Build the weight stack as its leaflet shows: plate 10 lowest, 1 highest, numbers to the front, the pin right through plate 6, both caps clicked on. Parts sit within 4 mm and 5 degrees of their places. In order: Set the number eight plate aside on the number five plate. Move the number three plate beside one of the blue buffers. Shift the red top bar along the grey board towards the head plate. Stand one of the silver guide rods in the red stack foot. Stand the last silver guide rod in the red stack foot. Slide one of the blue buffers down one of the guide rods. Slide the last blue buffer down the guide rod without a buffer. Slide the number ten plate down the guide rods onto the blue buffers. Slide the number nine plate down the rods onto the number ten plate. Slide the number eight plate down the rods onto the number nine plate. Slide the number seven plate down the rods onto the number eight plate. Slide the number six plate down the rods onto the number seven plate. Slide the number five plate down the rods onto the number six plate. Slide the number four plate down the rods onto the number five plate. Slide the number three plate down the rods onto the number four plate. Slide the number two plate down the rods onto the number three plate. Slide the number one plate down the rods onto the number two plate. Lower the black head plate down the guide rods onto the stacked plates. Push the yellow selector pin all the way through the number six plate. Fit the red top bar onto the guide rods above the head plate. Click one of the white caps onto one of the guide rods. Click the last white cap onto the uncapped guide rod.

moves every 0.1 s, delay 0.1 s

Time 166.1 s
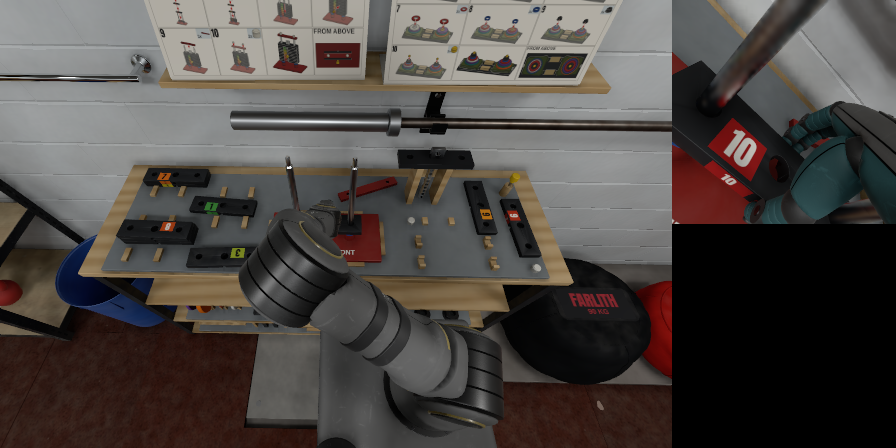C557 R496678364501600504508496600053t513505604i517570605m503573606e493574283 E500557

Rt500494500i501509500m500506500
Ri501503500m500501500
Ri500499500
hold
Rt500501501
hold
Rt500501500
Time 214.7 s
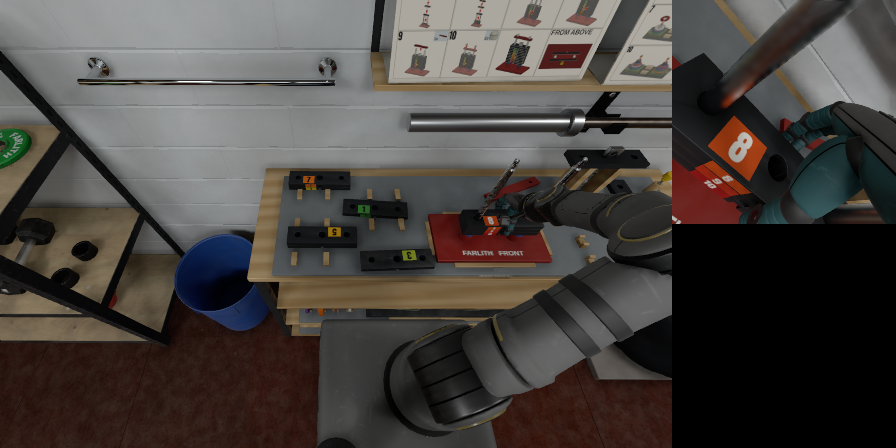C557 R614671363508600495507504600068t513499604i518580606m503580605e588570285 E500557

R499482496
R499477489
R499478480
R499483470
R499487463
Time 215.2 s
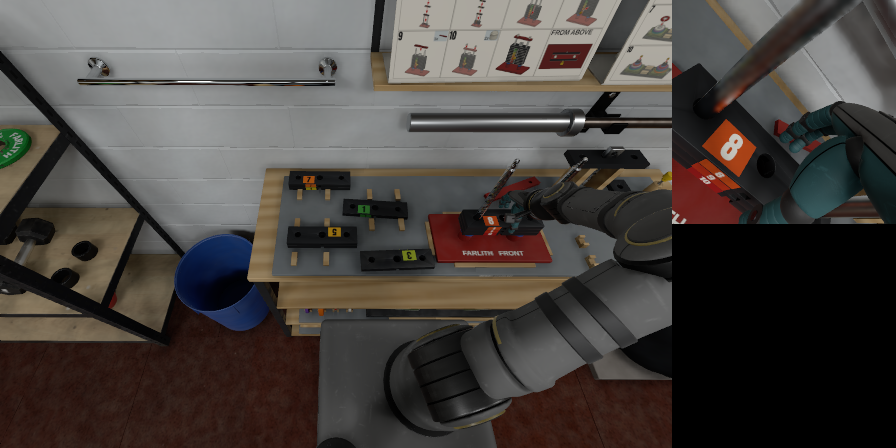C557 R614665361508600496507504600068t513499604i518580606m503580605e586567282 E500557

R494491463
R488492467
R478491474
R469490480499500500500
R456488486498500501500
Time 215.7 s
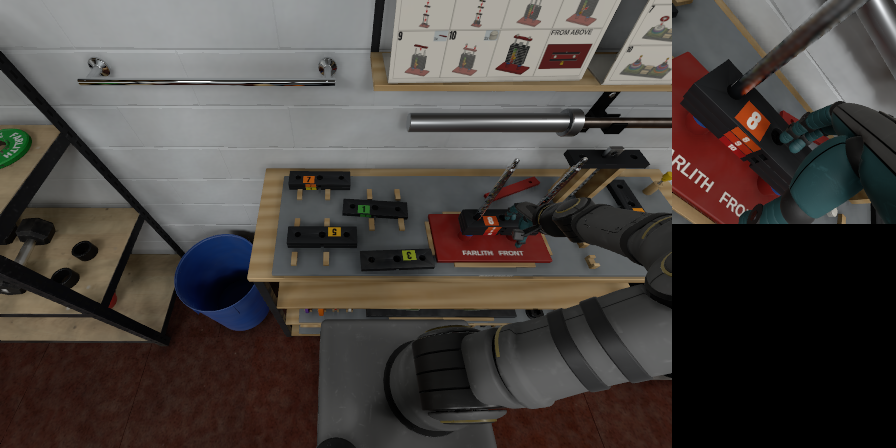C557 R612661349508600496507504600068t513499604i518580606m503580605e582561270 E500557

R446487492497500501500
R437486500496500502500
R432486507496500502500
R430487516496500503500
R430488523495500503500
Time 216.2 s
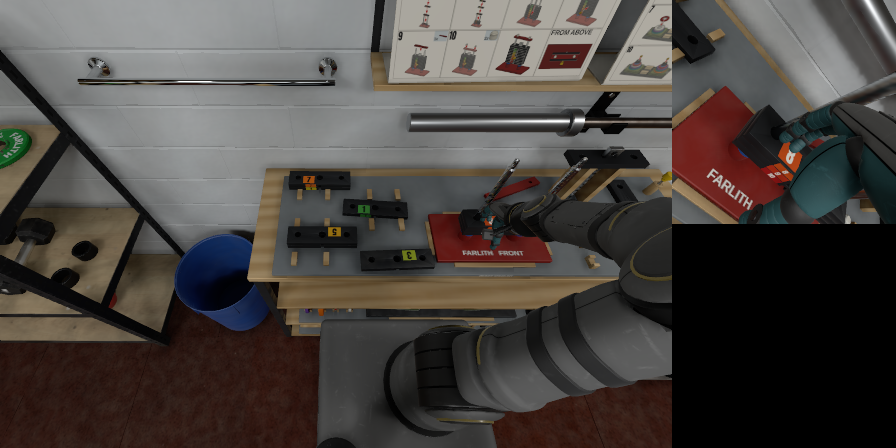C557 R591656345507599493507507600068t513499604i518580606m503580605e568553270 E500557

R431489530496500503500
R433490536496499503500
R434492540497499503500
R435495543
R436499544500499502500
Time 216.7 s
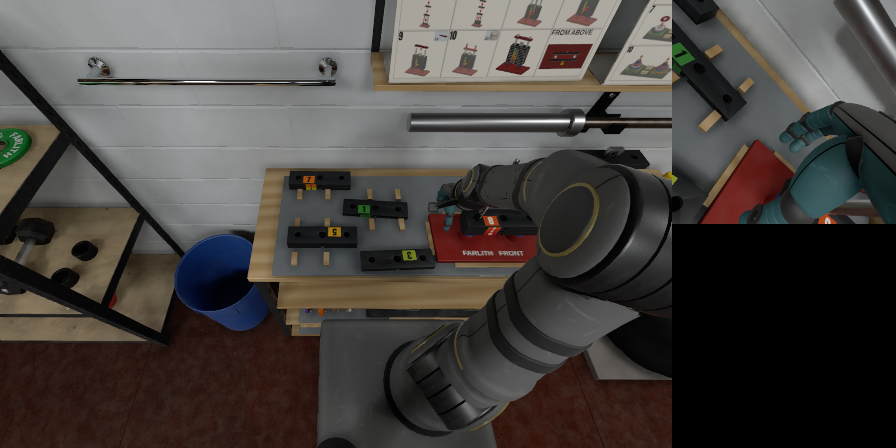C557 R565652356504599487506513599068t513499604i518580606m503580605e553550279 E500557

R437501545502499502500
R437504545503499502500
R437506545504499502500
R438510544505499501500
R439513544506499501500
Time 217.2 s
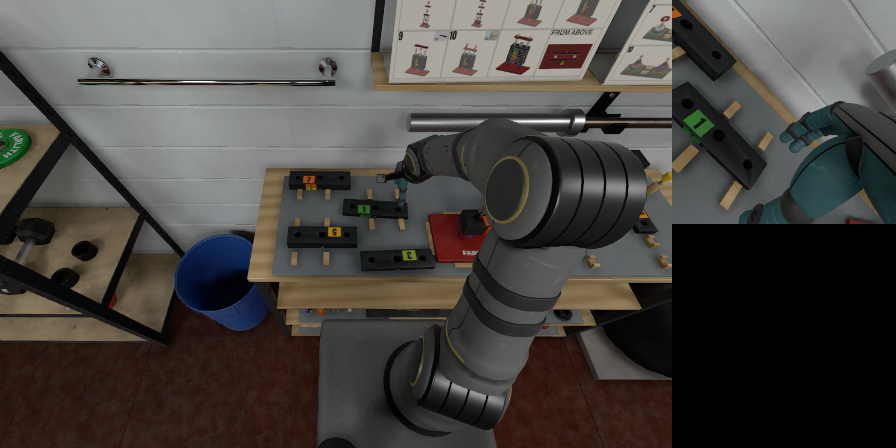C557 R540653374501599487505513599068t513499604i518580606m503580605e547554292 E500557

R439516543507498501500
R439518542507498501500e466528535
R440520542507498501500
R441522541506499500500
R445522538505499500500
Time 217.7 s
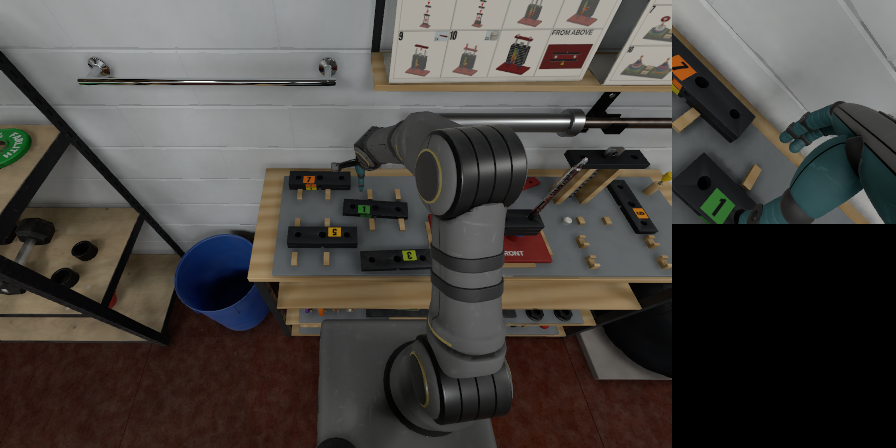C557 R519658389501600494503506600068t513499604i518580606m503580605e535563306 E500557

R450521534504499500500
R460517528
R469513521
R480508513
R490504506501500501500
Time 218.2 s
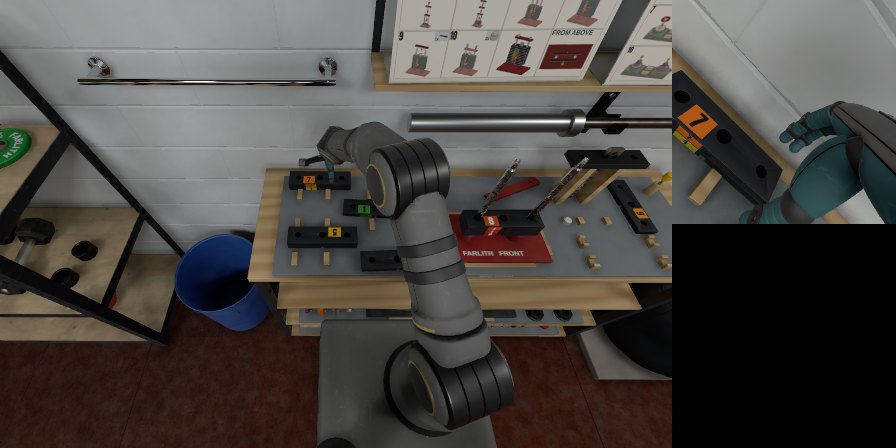C557 R499667404501600499502501600068t513499604i518580606m503580605e525578316 E500557

hold
hold
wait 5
R501499500
hold
hold
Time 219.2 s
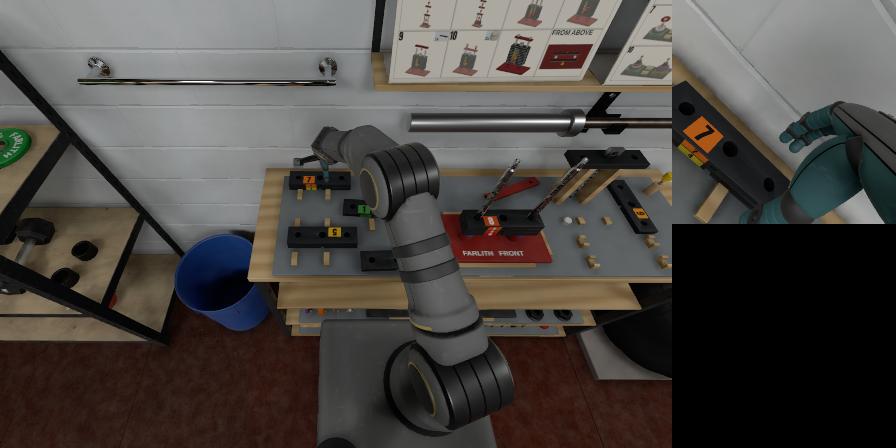C557 R496668406500600500502500600068t513499604i518580606m503580605e524580317 E500557

hold
R497506504
R493513510
R489524517
R486530522
R487536522
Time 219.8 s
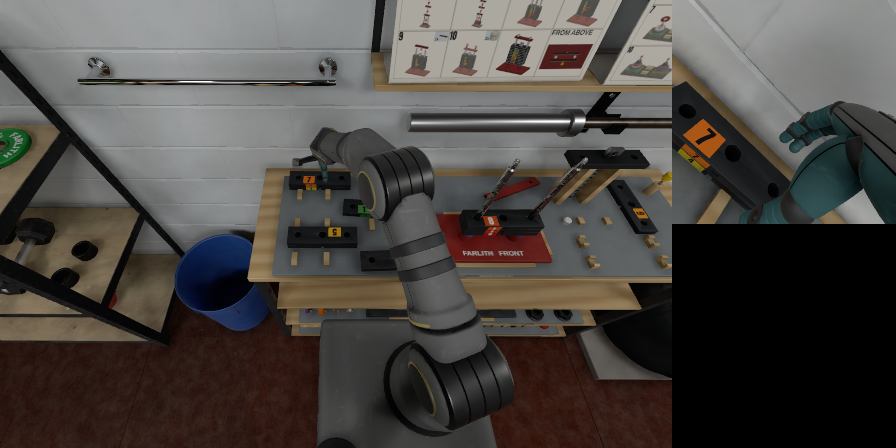C557 R495671408500600500502500600068t513499604i518580606m503580605e523585320 E500557

R488537519
R492535513
R495531508
R498526504
R499521501
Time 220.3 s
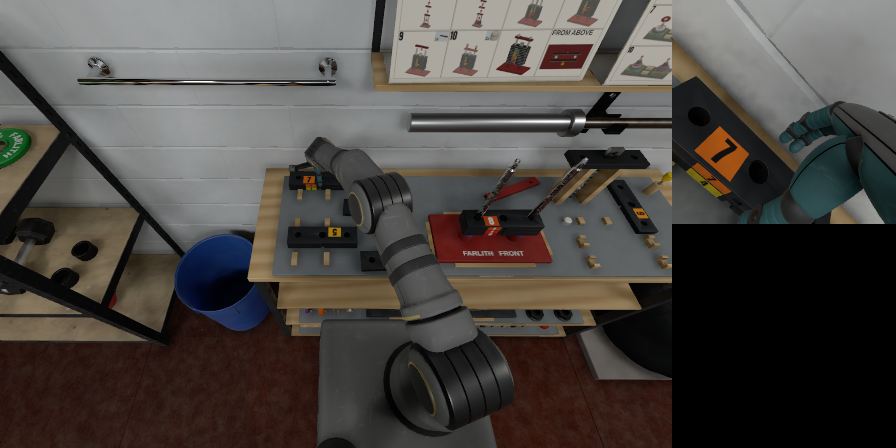C557 R490685415500600499502501600068t513499604i518580606m503580605e521603325 E500557

R500513500501499500500
hold
R500502499
hold
hold
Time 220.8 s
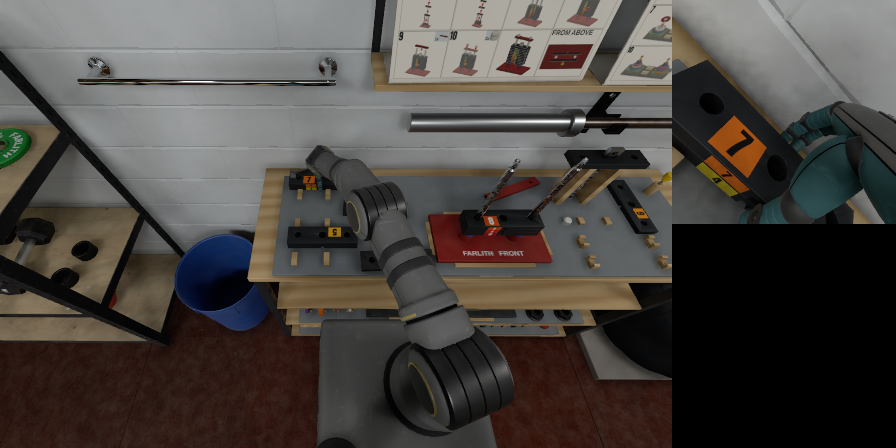C557 R490691416500600500501500600068t513499604i518580606m503580605e520608325 E500557

hold
Rt500504500i500498500m500497500
Rt500509500i500493500m500492500
Rt500513500i500489500m500488500
Rt500513500i500489500m500488500
Rt500512500i500489500m500498500
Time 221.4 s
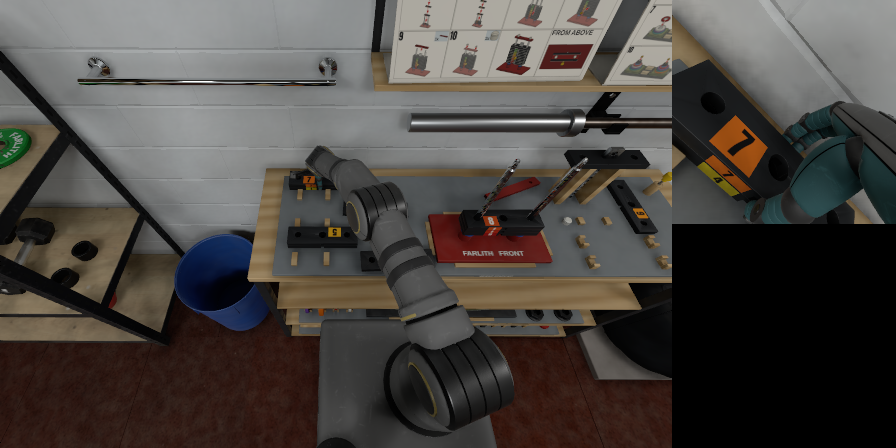C557 R490691416500600500501500600052t513507604i518572606m503572606e520608325 E500557

Rt500514499i500493500m500496499
Rt502530494i500483498m500490498
Rt503541487i500474495m500484497
Rm500484497
Rt502541486i500473494m500481496
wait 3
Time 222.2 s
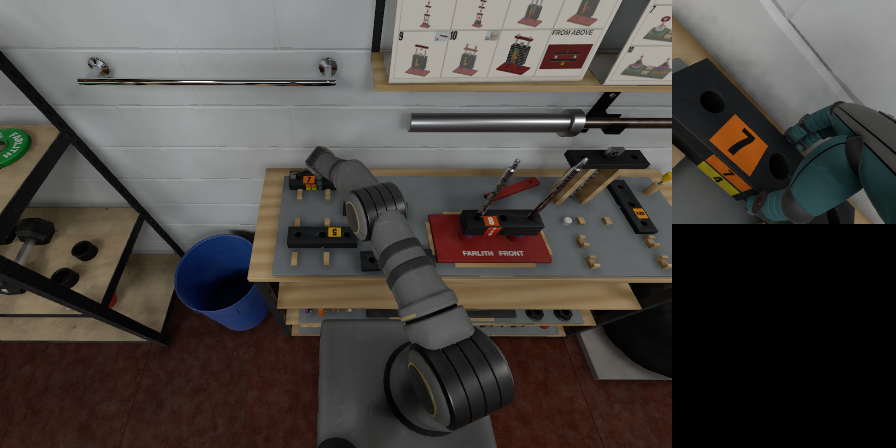C557 R490691416501600500501500600047t514511605i517569605m503572605e520608325 E500557

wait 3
R500497499
hold
hold
Rt501540486
hold
hold
R500493499
R500488499
R500482499
R501475499
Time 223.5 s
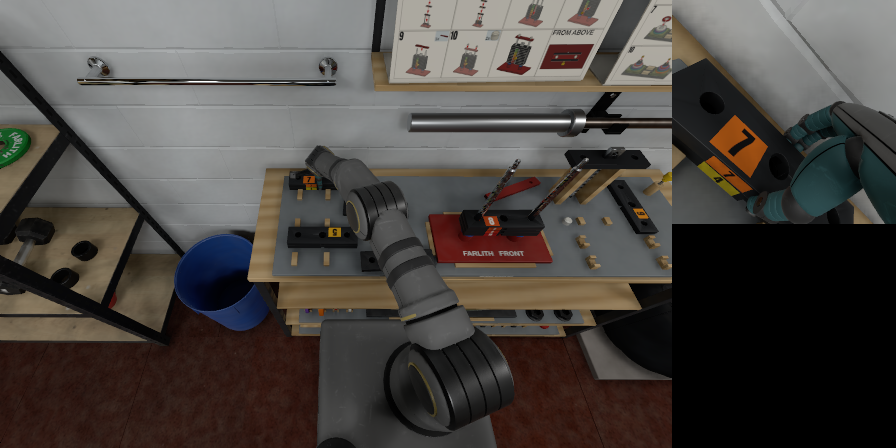C557 R490691415501600500501500600047t513511605i517569605m503572605e520608324 E500557

R507470496
R515464491
R528461485
R538459479
R549459474
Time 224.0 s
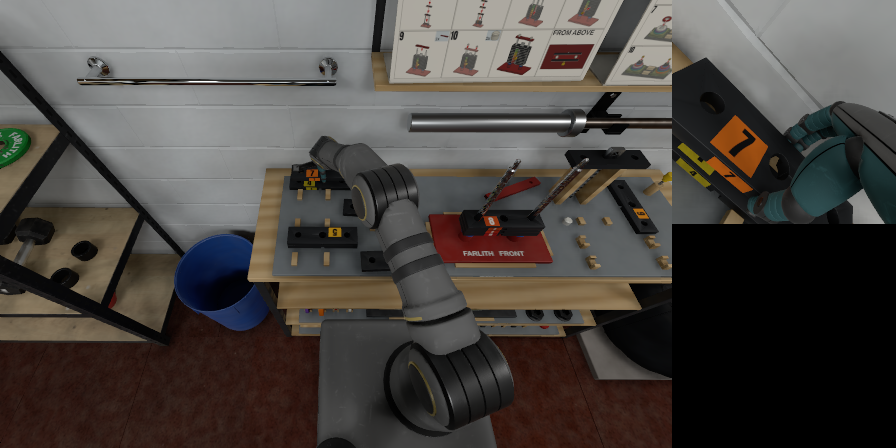C557 R495680413500600500501500600047t513511605i517569605m504572605e522596323 E500557

R554459471
R558458469
R559458469
R559458469
R559457469
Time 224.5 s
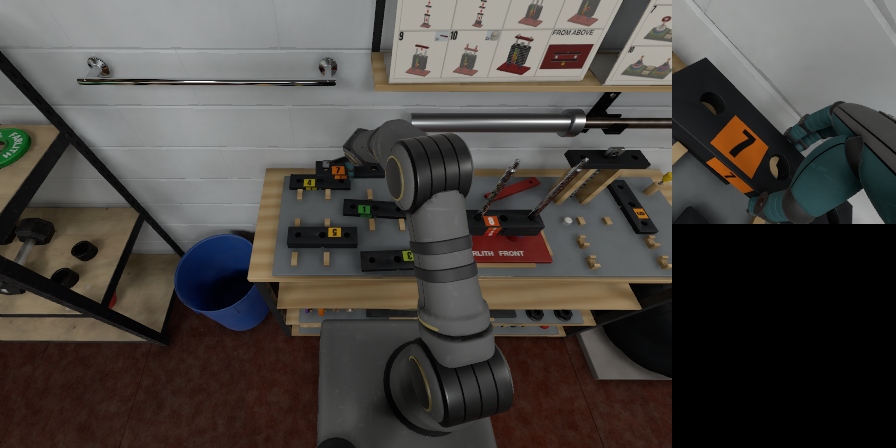C557 R516666402500600501501499600047t512511605i517569605m504572605e531574315 E500557

R558455470
R558454471
R557451474500499499500e546474462
R556450476e543478460
R555447478e538482460
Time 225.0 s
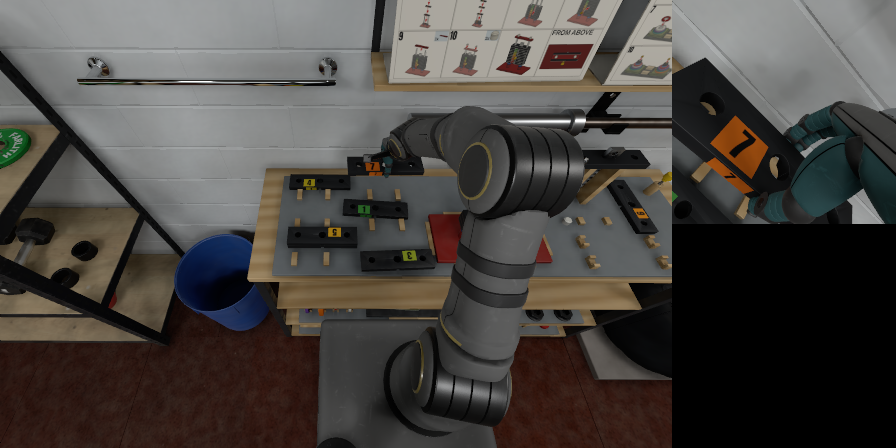C557 R538650392500600501501499600047t512511605i517569605m504572605e547560302 E500557

R554446479e531485460
R554445480
R555446481
R556448481
R558450481
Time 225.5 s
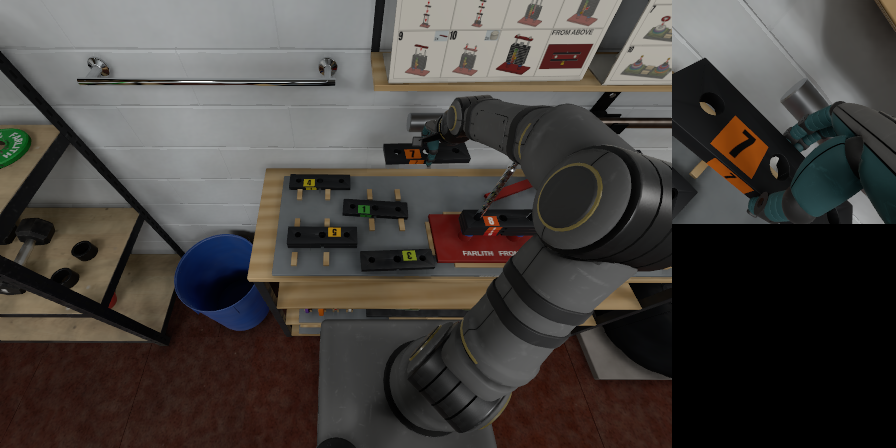C557 R557633385501600501500499600047t512511605i517569605m504572605e559554287 E500557

R559452480
R561455479
R562457478
R563459478e517503485
R563461477
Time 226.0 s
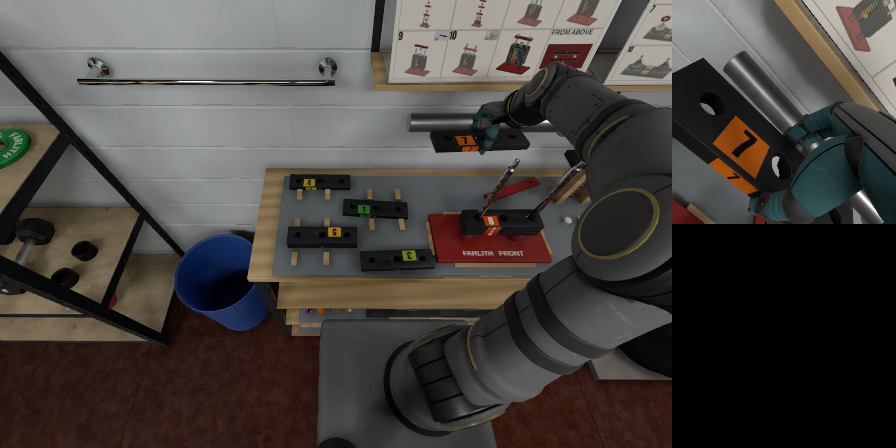C557 R583615377501600500500500600046t512512604i518569605m503572606e563552277 E500557

R563464477
R560468477
R554473479
R545479482
R535484486
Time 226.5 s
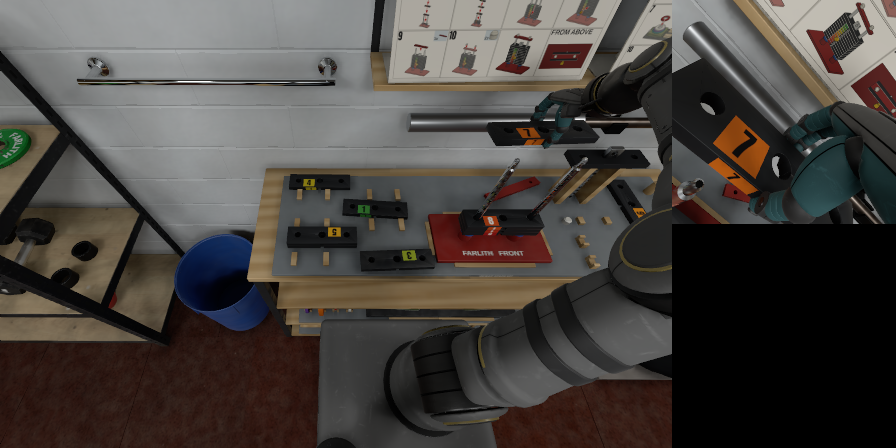C557 R606604369501600500500500600046t512512604i517569605m503572606e570554273 E500557

R522489490
R511493494
hold
hold
hold
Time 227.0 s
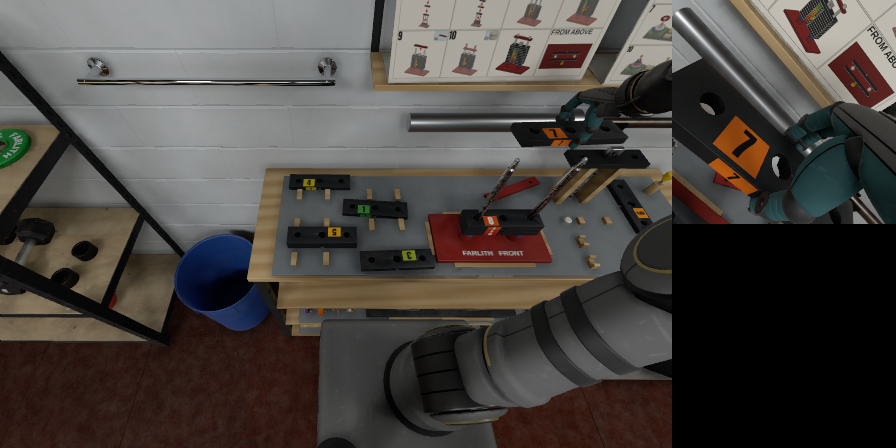C557 R614602366501600500500500600046t512512604i518569605m503572606e574556273 E500557

hold
hold
R497496499
hold
R497496498
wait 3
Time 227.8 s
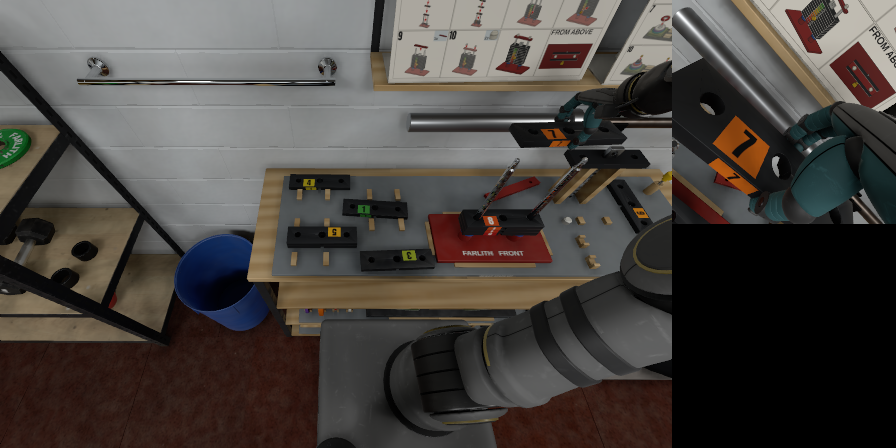C557 R613602366501600500500500600046t512512604i518569605m503572606e574556273 E500557

hold
R498503494502503499500
R498511490505505499500
R497518486506506498500
R498520486506506498500
R498520490
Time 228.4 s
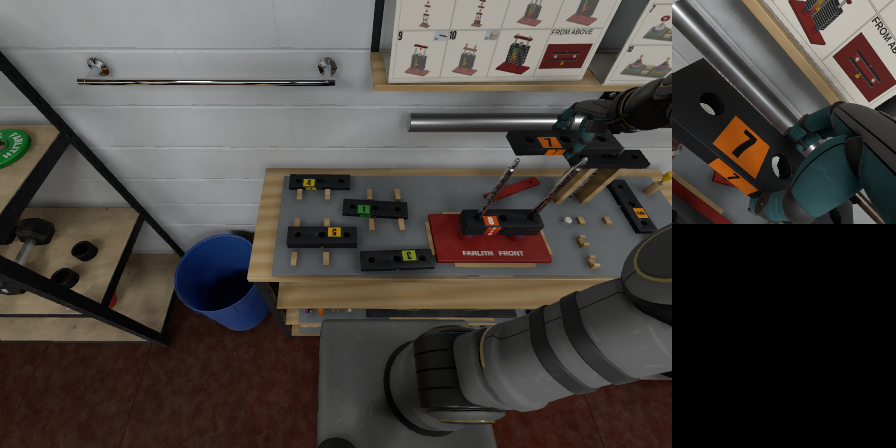C557 R613606364502600504504496600046t512512604i517569605m503572606e572554270 E500557

R499521494
R498526498
R499531499
R498531500
R498528499
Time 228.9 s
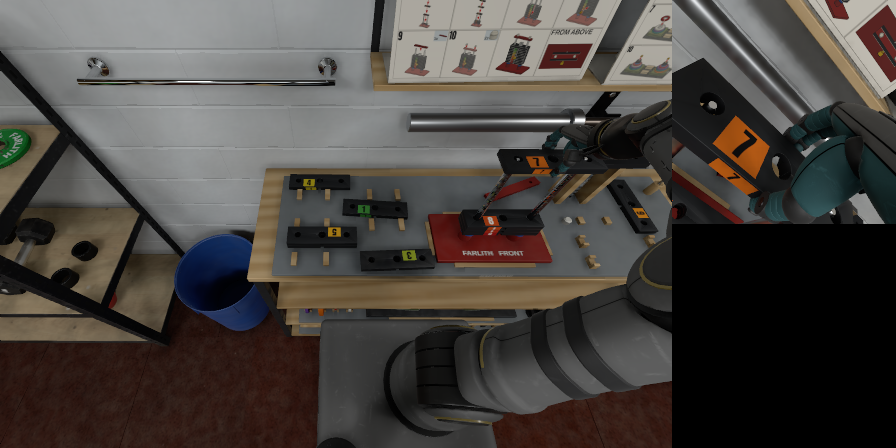C557 R613618362503600507507493599046t512512604i518569605m503572606e571554268 E500557

R498518499
hold
Rt504539486m500481495
hold
hold
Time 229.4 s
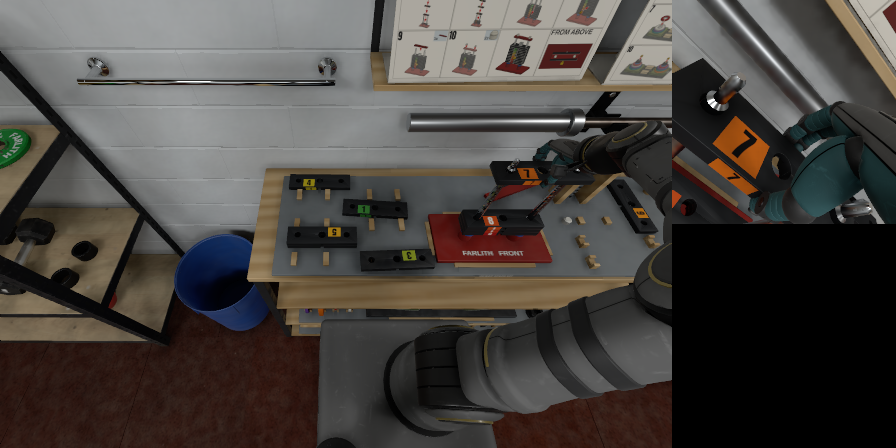C557 R613626362503600507507493599046t512512604i518569605m503572605e574556269 E500557

hold
R499495499
hold
R500494499
hold
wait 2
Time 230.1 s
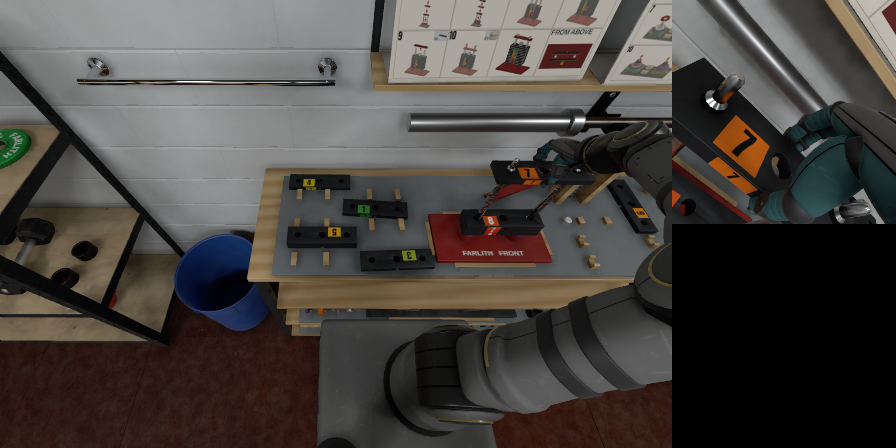C557 R613625362503600507507493599046t513512604i518569605m503572605e574556269 E500557

hold
R498504499
R498513499
R498526499
R499536499
R499546499
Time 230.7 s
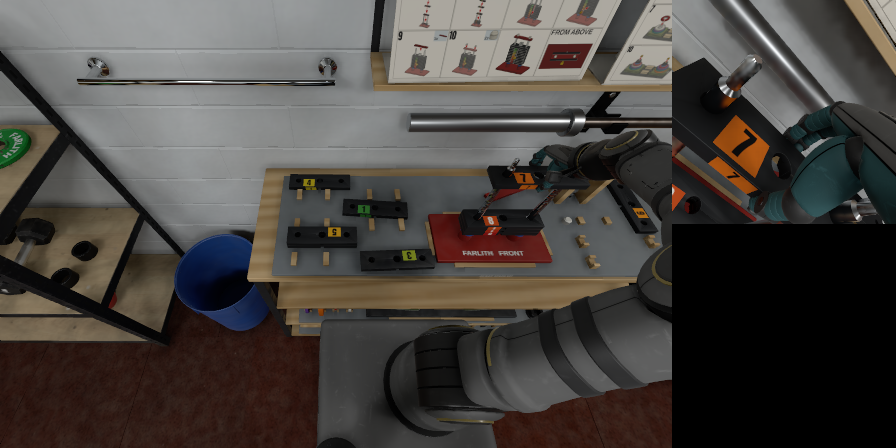C557 R613631363503600507507493599046t513512604i518569605m503572605e576557269 E500557

R499552500
R499555499
R498554499
R498548499
R498540499501499500500
